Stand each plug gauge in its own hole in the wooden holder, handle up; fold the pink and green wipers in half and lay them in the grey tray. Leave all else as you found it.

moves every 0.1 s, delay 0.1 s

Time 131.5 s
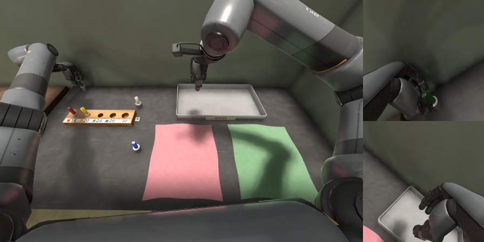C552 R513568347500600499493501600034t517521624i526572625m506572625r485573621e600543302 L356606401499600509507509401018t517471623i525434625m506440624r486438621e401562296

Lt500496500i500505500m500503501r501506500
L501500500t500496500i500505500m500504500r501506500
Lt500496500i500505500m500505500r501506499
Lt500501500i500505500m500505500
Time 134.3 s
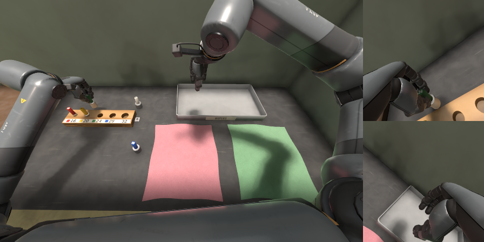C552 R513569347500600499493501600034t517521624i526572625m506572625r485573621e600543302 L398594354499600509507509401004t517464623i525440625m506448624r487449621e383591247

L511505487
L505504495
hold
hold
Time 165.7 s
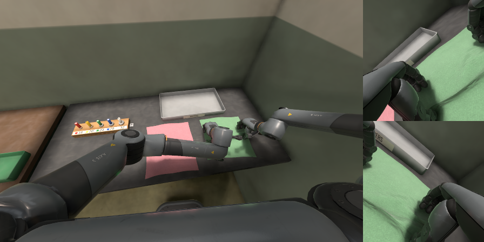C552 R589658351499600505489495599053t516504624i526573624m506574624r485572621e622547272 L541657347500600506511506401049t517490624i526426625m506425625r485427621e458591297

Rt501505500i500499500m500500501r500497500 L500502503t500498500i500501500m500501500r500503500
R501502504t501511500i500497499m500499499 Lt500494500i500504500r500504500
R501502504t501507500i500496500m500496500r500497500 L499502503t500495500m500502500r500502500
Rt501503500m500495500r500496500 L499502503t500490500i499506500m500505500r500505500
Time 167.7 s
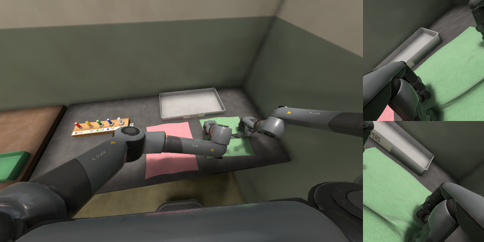C552 R589658354499600506489494599031t517502623i524551625m506548625r487548621e621547273 L541657349500600506511506401023t517490624i524452624m506451625r487452621e458589298

Rt500513500i500496499m500497499 Lt500489500i500501500m500502500
Rt500519499i499494498m500496498 Lt500488500
Rt501522498i499490496m500495498 Lt500488500
Rt501519498i499492497 Lt500489500
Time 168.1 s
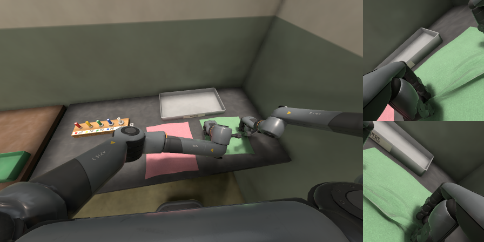C552 R589658354499600506489494599014t517515623i523546623m506545623r487548621e621548273 L541657349500600506511506401009t517478624i523454624m506452625r487452621e458589298

Rt501513498 Lt500490500
Lt500491500
R500495500t500509499 L500496500t500490500
R500489500 L500489501t500493498i500501499m500501499
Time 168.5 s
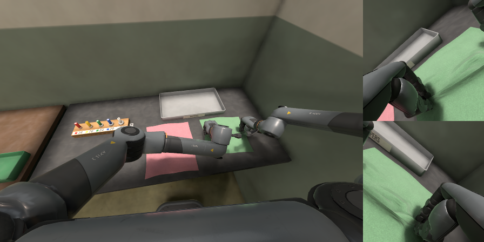C552 R589657354499600507489493599000t518526622i523542622m506543623r487548621e621547272 L541656349500600506511506401000t517469625i524453624m506452625r487452621e458589298

R500484500 L500485501t501488496i500504498m500503498
R500482500 L499483500t502482494i499508497m500504498
R500483499 L499483499t502480494i499507497m500504498
R500486499 L500485499
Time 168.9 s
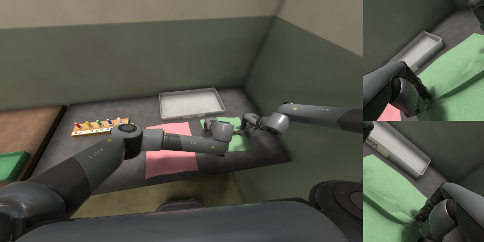C552 R589650354499600507489493599000t517527623i523543622m506543623r487548621e621543270 L540650349500600506511506401000t516469624i523453624m506453624r487452621e457587299

R500491500 L500491500
hold
hold
L500500500
R499496501 L500496501
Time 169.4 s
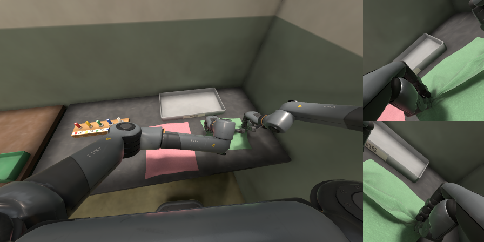C552 R589647354499600507489493599000t517527623i523543622m506543623r487548621e622541269 L541647349500600506511506401000t516468624i524452624m506453624r487452621e456586299

R499487503501500500500 L499487503501500501500e499492505
R499475505502500500500 L499476505502500501500e497488507
R499463508502500500500 L499464508503500500500e496486508
R497455512503500501500 L497456512503500500500e494483509
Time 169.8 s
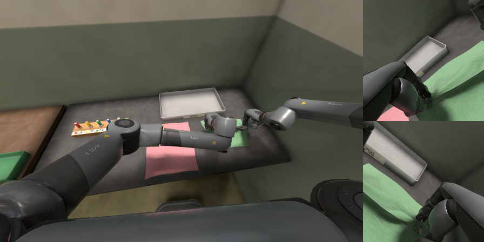C552 R589642355499600508489492599000t517527623i523543622m506543623r487548621e622538267 L540641350499600508511508401000t516468624i524452624m506453624r487452621e455583301

R492453517504500501500 L492454517503500501500e492482510
R486458523504500500500 L486458522504500501500e488482510
R478466530505500500500 L479466529505500501500
R471475535506499501500 L472475535505499501500
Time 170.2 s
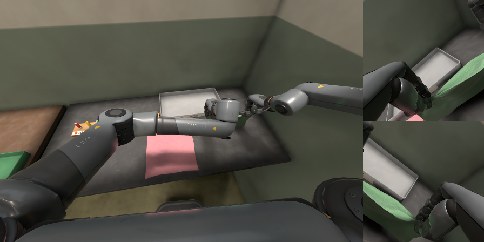C552 R586622363499599514489486598000t517527623i523543622m506543623r487548621e622533264 L537621358498599513511513401000t516468624i524452624m506453624r487452621e452576306

R467484537506499501500 L467485537505499500500
R466491538505499501500 L465491538506499500500
R465493539505499501500e485510537 L465493538506499501500e477492502
R465493538506500500500 L465494537505499501500e479491501
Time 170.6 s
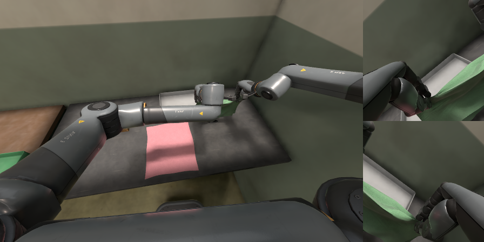C552 R572614380497598521488478597000t517527623i523543622m506543623r487548621e618537276 L523613374497598521512522403000t516468624i524452624m506453624r487452621e442572307

R464494538506500500500 L465495538505500500500e480493500
R464496538506499501500 L464498538506500500500e482496499
R465500539506499501500 L464500538506499501500e487498499
R465503539506500501500 L465504537505499501500e490498499
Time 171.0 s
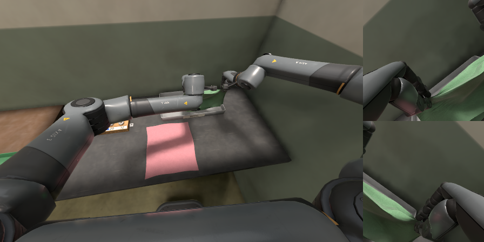C552 R554612399495595530487470594000t517527623i523543622m506543623r487548621e606543296 L506611394496595530512531406000t516467624i524452624m506453624r487452621e433569308

R465506539505500500500 L465507538505499500500
R466509538505499500500 L466509537505499500500
R466512538505499501500 L466513536505499501500
R466514537505500501500 L467514536505500501500
